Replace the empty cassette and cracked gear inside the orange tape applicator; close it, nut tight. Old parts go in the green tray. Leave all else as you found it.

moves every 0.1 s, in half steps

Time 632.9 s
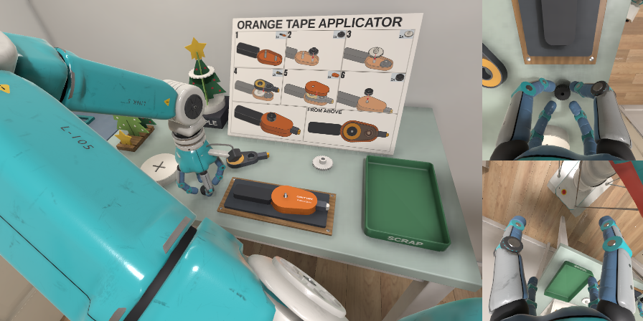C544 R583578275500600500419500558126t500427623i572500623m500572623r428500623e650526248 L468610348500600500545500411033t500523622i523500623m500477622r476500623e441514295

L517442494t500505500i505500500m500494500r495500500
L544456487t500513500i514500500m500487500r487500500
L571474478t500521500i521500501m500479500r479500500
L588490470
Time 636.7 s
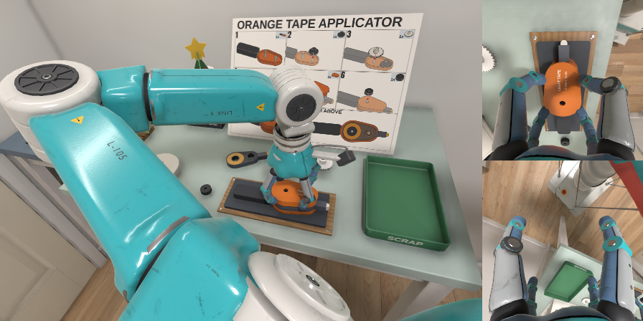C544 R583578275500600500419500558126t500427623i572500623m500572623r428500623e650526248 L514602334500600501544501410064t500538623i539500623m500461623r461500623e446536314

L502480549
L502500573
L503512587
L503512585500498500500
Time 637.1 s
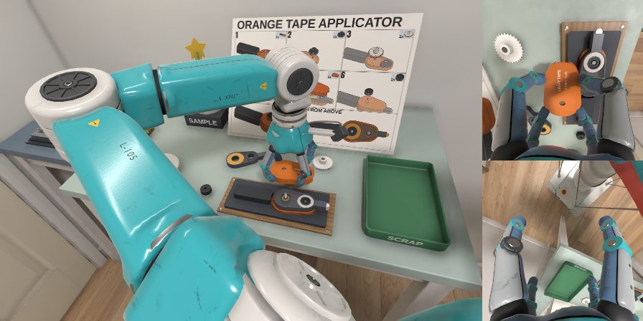C544 R583578275500600500419500558126t500427623i572500623m500572623r428500623e650526248 L515601349500600500544500410064t500538623i539500623m500461623r461500623e449541319

L501508565
L500504541
L500500518
hold
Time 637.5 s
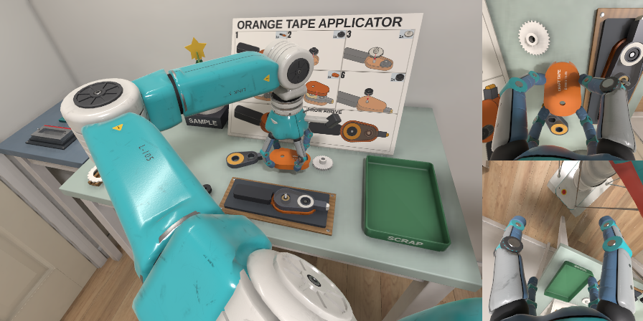C544 R583578275500600500419500558126t500427623i572500623m500572623r428500623e650526247 L515603359500600500544500410064t500538623i539500623m500461623r461500623e453546322

L500498500
hold
hold
L500508498
L498518498
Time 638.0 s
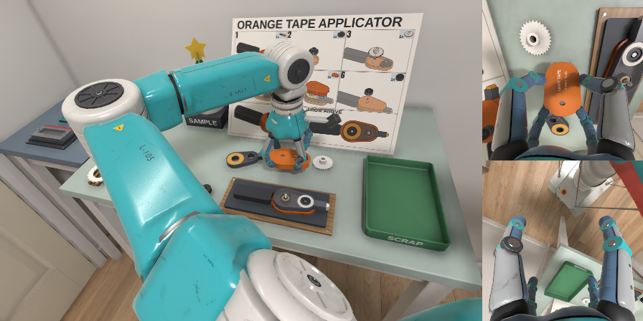C544 R583578275500600500419500558126t500427623i572500623m500572623r428500623e650526248 L516604359500600500544500410064t500538623i539500623m500461623r461500623e453546322

L498530498
L498534498
L500528498
L498516498t500492498i487500497m500513497r513500497
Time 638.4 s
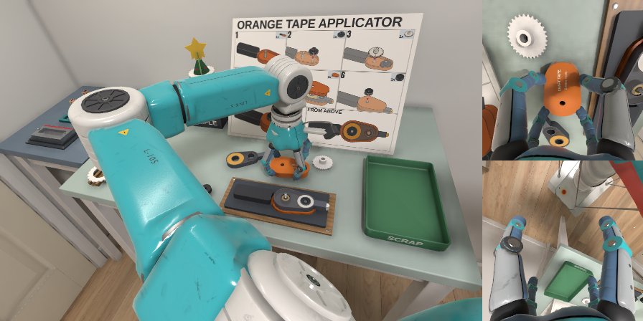C544 R583578275500600500419500558126t500427623i572500623m500572623r428500623e650526248 L515611359500600500544500410064t500538623i539500623m500461623r461500623e453549322

L500506498t500497499i495500499m500504499r504500499
L500500498t500501500i501500500m500499500r499500500
Lt500502500i502500500m500498500r498500500
Lt500503500i503500500m500497500r497500500
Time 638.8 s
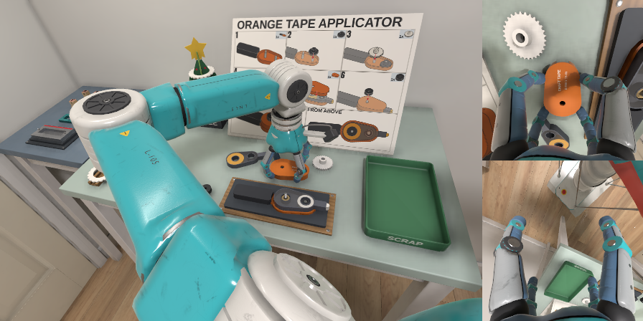C544 R583578275500600500419500558126t500427623i572500623m500572623r428500623e650526248 L515612359500600501545500410068t500540623i541500623m500459623r459500623e453550322

Lt500503500i503500500m500497500r497500500
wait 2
L500494500
L500482500
L500466498
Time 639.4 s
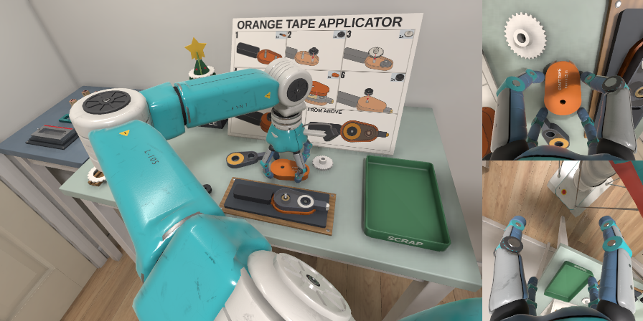C544 R583578275500600500419500558126t500427623i572500623m500572623r428500623e650526248 L515610359500600500545500410073t500543623i543500623m500457623r457500623e453549322

L498450490
L498444478t500498500i497500500m500503500r503500500
L498456451t500496500i494500500m500506500r506500500
L498474427t500498500i497500500m500502500r502500500
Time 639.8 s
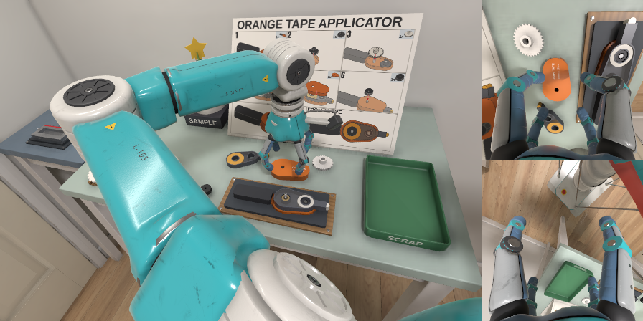C544 R583578275500600500419500558126t500427623i572500623m500572623r428500623e650526248 L515601354500600501544501410069t500542623i541500623m500459623r459500623e451543320

L494488411t500496499i494500499m500506499r506500499
L494494409t500500501i501500500m500499500r499500500
L496496429t500501500
L499498453
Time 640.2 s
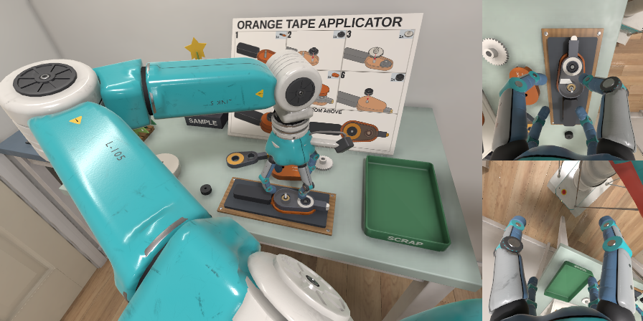C544 R583578275500600500419500558126t500427623i572500623m500572623r428500623e650526248 L514599336500600501544501410066t500540623i539500623m500461623r461500623e446535314

L500498478
L498498492
hold
hold
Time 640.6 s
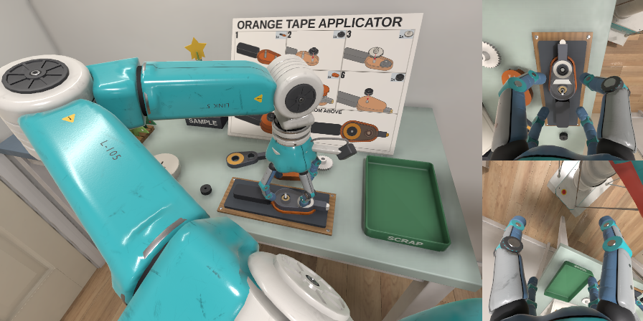C544 R583578275500600500419500558126t500427623i572500623m500572623r428500623e650526248 L514599333500600500544500410068t500541623i540500623m500459623r460500623e445534313

L500506500
L500516500500502500500
L500526500
L500530498
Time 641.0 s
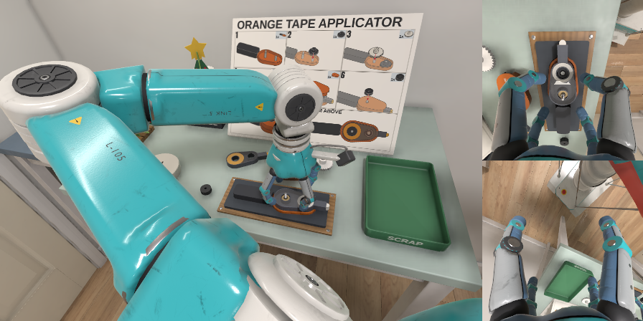C544 R583578275500600500419500558126t500427623i572500623m500572623r428500623e650526248 L514604334500600500544500410068t500541623i540500623m500459623r460500623e445536314

L500526500
L500518498
L500508498
hold
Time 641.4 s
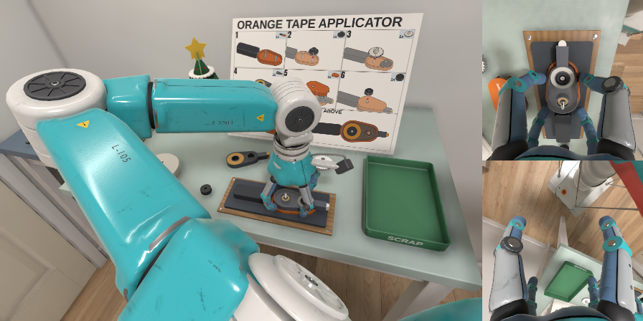C544 R583578275500600500419500558126t500427623i572500623m500572623r428500623e650526248 L514608333500600500544500410068t500541623i540500623m500459623r460500623e446538315

L500498500
Lt500496500i496500500m500504500r504500500
Lt500489500i489500500m500511500r511500500
Lt500497500i494500499m500506499r505500499
Lt500499500i498500500m500502500r502500500
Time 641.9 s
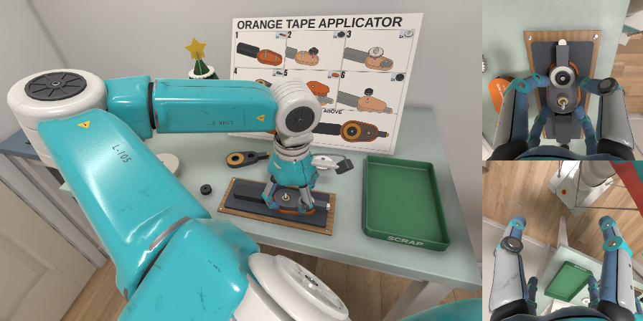C544 R583578275500600500419500558126t500427623i572500623m500572623r428500623e650526248 L514608334500600500544500410056t500535623i535500623m500465623r465500623e446539315

Lt500497499i496500499m500504499r504500499
Lt500491499i489500498m500511498r511500498
Lt500488497i482500495m500517495r518500495
Lt500488497m500517495
L500494498r517500495
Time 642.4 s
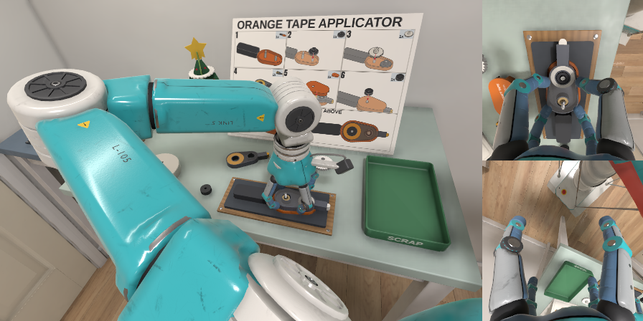C544 R583578275500600500419500558126t500427623i572500623m500572623r428500623e650526248 L514608334500600500544500410053t500533623i533500623m500467623r466500623e446538315

L500482498t500489497
L500468498
L508458498500506500500
L520458498500514500500
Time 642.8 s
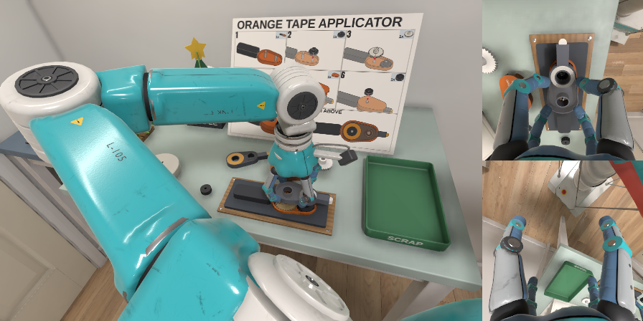C544 R583578275500600500419500558126t500427623i572500623m500572623r428500623e650526248 L515601333500600501541501409053t500533623i533500623m500467623r467500623e446536314

L536474497498524500500
L548492496498532500500e533542540
L554500495500534500500e541542543
L554502493500536500500
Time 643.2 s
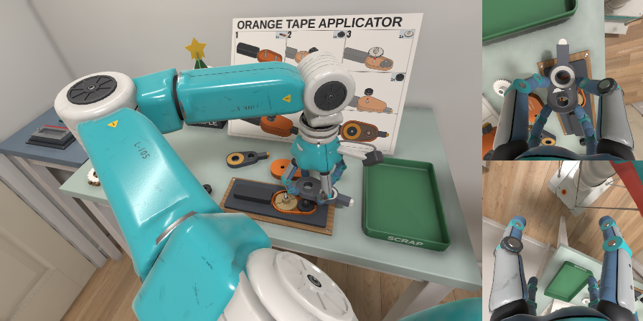C544 R583578275500600500419500558126t500427623i572500623m500572623r428500623e650526248 L526600333500600500519500402053t500533623i533500623m500467623r467500623e453544322

L554502493500536500500
L554500495500536500500
L554500495500536500500
L554502495500536500500
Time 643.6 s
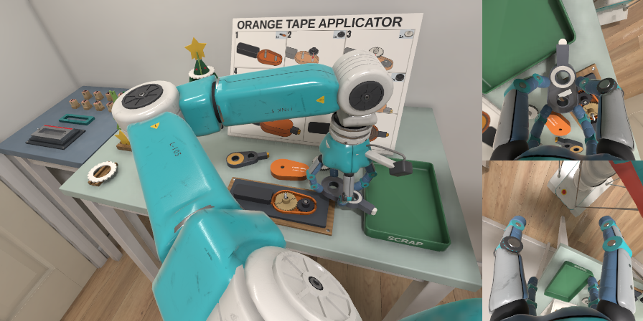C544 R583578275500600500419500558126t500427623i572500623m500572623r428500623e650526247 L537600332500600500492500400053t500533623i533500623m500467623r467500623e464552330

L554502495500536498500
L554502493502536498500
L554500493502536500500
L554500495500536500500
